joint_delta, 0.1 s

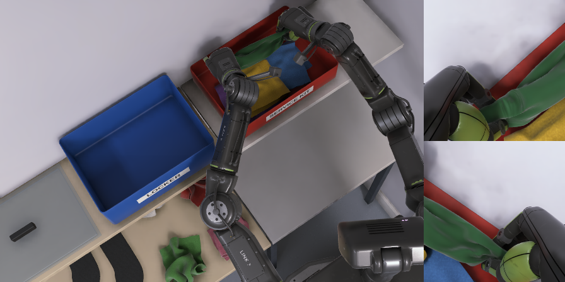R joints 76 23 -24 73 36 -80 13, 696 -229 464, 37 12 -92, 92 8 38, 1, tips 15 36 125, 22 52 126, 2 52 127, -12 47 122, -27 49 109. L joints 101 1 -72 51 50 -67 41, 702 -40 465, 33 -5 -94, -93 17 -33, 0, tips 17 -32 123, 21 -48 125, 5 -47 125, -12 -47 122, -27 -84 110. Torso joints 468. Base. Camera -28 321 1932, 36 -13 -92, -55 -83 -10

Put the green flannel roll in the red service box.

R495500501500500503499499t504540479i497475487m503485492l500500500 L496501500500499502499500t503466484i497520489m500510494r500500500 B500500500
